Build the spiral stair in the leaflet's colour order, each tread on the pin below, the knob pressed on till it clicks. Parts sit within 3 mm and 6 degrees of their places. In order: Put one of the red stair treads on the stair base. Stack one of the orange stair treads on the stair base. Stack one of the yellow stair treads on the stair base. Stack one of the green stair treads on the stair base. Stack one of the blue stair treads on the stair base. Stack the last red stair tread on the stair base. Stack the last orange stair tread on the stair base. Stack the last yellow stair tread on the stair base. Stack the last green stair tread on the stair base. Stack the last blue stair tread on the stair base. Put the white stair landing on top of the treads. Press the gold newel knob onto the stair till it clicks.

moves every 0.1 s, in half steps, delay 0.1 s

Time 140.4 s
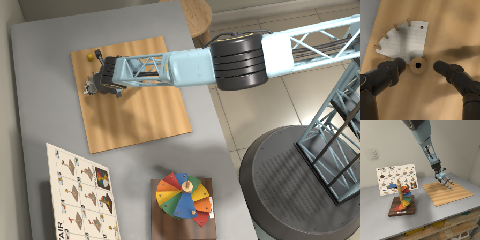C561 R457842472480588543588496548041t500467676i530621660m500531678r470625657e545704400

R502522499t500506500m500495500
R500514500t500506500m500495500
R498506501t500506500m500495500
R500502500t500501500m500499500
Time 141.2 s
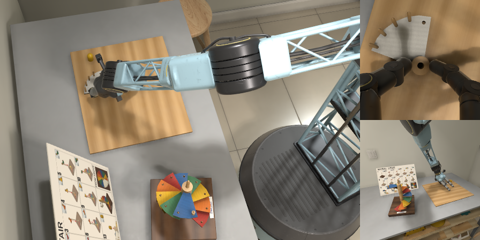C561 R456847472480588543588496548025t500476676i530621660m500524678r470621660e545708400

R502458499t500513495i500491507r500492506
R507432487500490500500i500493505r500491506
R517420477502478499500i500492505r500493505
R527424465500466500500r500492505
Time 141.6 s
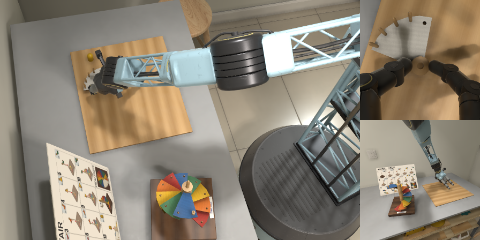C561 R457837470478588542585497552024t500476676i530611668m500523678r470611668e546694398

R537440455500458500500i500494503r500492505
R540452451500452500500i500494503r500494503
R540458447500450500500i500493503r500495502
R538462448499450498500i500493503r500496502
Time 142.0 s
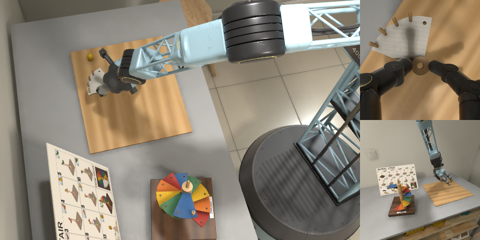C561 R465825461465588534565496576024t500476676i530602673m500523678r470602673e549670403

R539464450499452498500i500494503r500495502
R537466451499452498500i500496502r500495502
R536466449499450498500
R537464451497450499500r500497501
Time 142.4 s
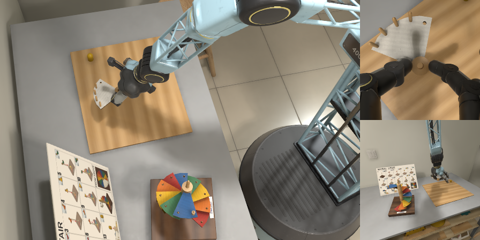C561 R471818451457588522538495592024t500476676i530596676m500523678r470597675e551656411

R539464450497450499500e517438575
R538462448497450499500
R539462442497450499500
R542460443497452499500
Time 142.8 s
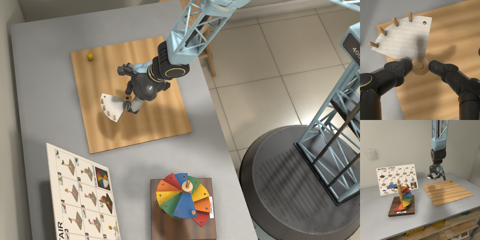C561 R480810437452588504498495600024t500476676i530595676m500523678r470594676e556641427

R547460443497452499500
R549456435497450499500
R552452431499450498500
R556448427499450498500
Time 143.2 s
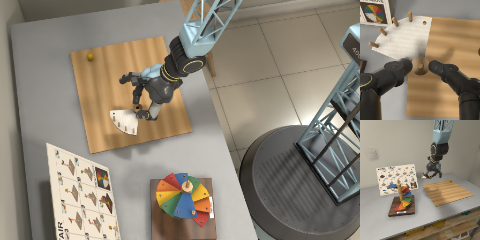C561 R490801424454588487464495593024t500476676i530595676m500523678r470594676e562630438

R560446422499450498500
R561444419498450496500
R560444418498450496500
R559446420496450497500
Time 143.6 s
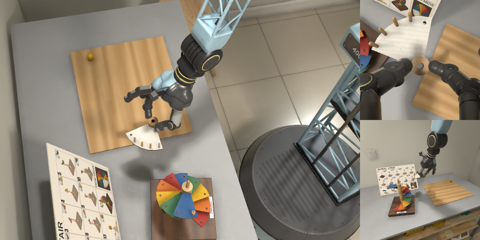C561 R501791409460588474437495577024t500476676i530595676m500523678r470594676e568623445

R558452421496450497500
R550460432498452496500
R540470440499454498500
R533480448497452499500
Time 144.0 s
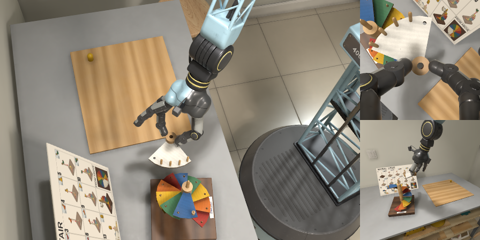C561 R514781392472588462414495551024t500476676i530595676m500523678r470594676e573620461

R533488451496450497500
R525494457498450496500
R520500462498452496500
R519504463498454496500
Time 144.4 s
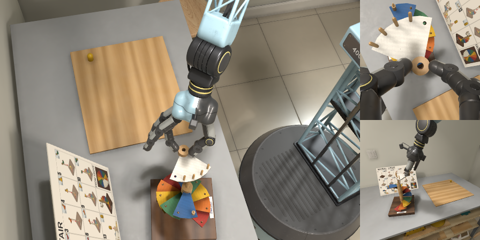C561 R521777381487588455402495518024t500476676i530595676m500523678r470594676e570634482

R518506465497456499500e470602555
R514506472497460499500e473586535
R515506476499468498500e476570519
R510504481499476498500e483544507
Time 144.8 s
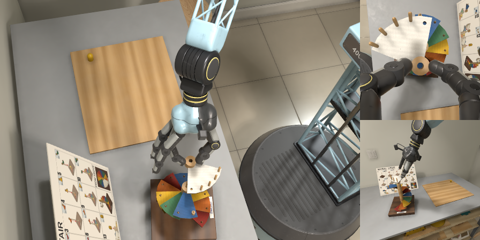C561 R525778374503588453401495486024t500476676i530595676m500523678r470594676e564653493

R508504485499482498500e487532500
R504502491500490500500e492516498
R503500496500496500500
hold
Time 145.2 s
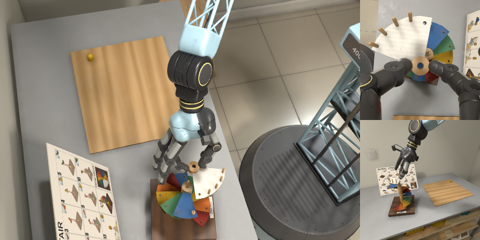C561 R526779371510588454404496472024t500476676i530595676m500523678r470594676e561660493

hold
R493502483
R486504469500498500500
R483504464
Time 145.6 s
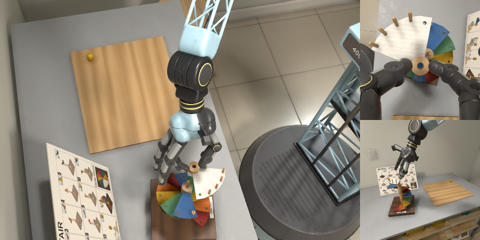C561 R526779369510588453404496472024t500476676i530595676m500523678r470594676e560661491

R486504474
R492508486
R497514495
R501516497
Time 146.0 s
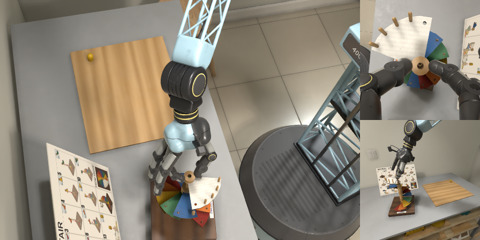C561 R523781364511588454404496471024t500476676i530595676m500523678r470594676e557663487

R502516499
R501520502
R501526502e493520499
R500528500
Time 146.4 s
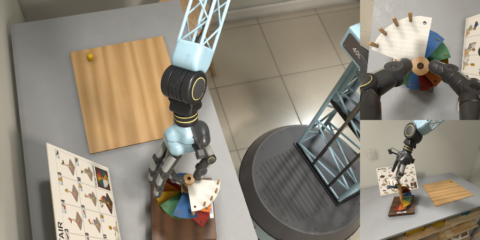C561 R523785364510588454404496471024t500476676i530595676m500523678r470594676e556665487

R500524500
R500514500
hold
hold
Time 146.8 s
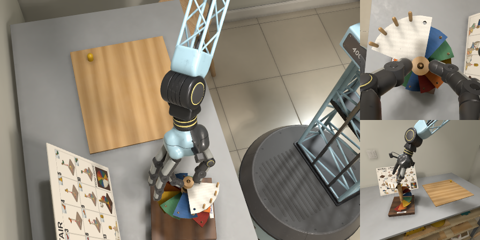C561 R523789364511588454404496471024t500476676i530595676m500523678r470594676e555667486

hold
R501502502
R501506502
R499510503
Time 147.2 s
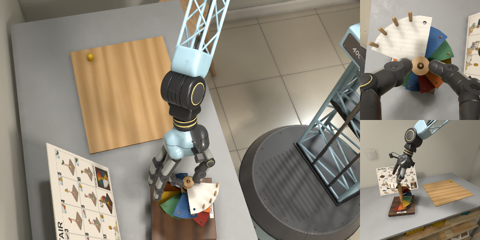C561 R523789364510588453404496471024t500476675i530595676m500523678r470594676e555667486

R498512501
R500510500
R501510502500502500500
R501510502
